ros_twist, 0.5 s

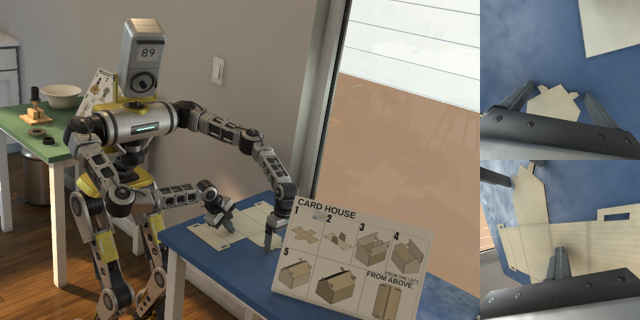R 433 162 799, 14 54 -83, 10 -84 -53, 0. L 594 240 793, -1 0 -100, -3 -100 0, 98. Base. Camera 1525 -984 1747, -63 67 -39, 69 72 11

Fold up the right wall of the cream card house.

right_twist: {linear: {x: 0.000, y: 0.000, z: -0.001}, angular: {x: 0.00, y: 0.00, z: 0.00}}
right_gripper: {position: 0.000}
left_twist: {linear: {x: -0.001, y: -0.001, z: -0.001}, angular: {x: 0.00, y: 0.00, z: 0.00}}
left_gripper: {position: 0.076}
cmd_vel: {linear: {x: 0.000, y: 0.000}, angular: {z: 0.000}}
